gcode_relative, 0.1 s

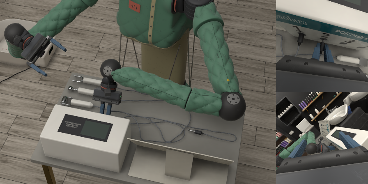R 716 -112 330, 20 97 -12, 88 -23 -42, 110. L 701 85 64, 59 13 -80, 21 -98 0, 14. Camera 1683 737 1595, -58 -29 -76, -44 90 -1

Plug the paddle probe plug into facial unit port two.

T1 G91 G1 X-0.5 Y-0.1 Z0.2
T2 G91 G1 X3.8 Y0.3 Z0.2 A0.0 B0.0 C0.0 S0.0
